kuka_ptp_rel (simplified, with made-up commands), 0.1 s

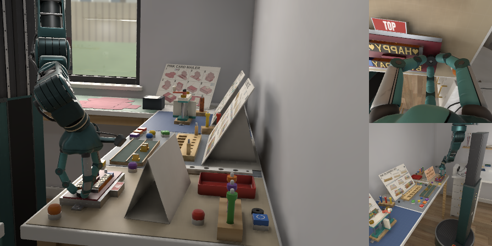R joints 51 36 46 31 -108 53, 399 -302 40, 0 0 -100, -18 -98 0, 23, tips 0 -19 152, 19 11 153, -16 9 152. Torso joints 826. Base. Camera 891 -990 372, -32 93 -20, 94 34 4

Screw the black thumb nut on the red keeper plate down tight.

PTP_REL {A1 0.03, A2 -0.01, A3 0.30, A4 0.05, A5 -0.26, A6 0.13}
GRIP(25.2)
SET_index({index_x 1.1, index_y 1.6, index_z -0.3})
SET_middle({middle_x -0.8, middle_y 1.5, middle_z -0.3})
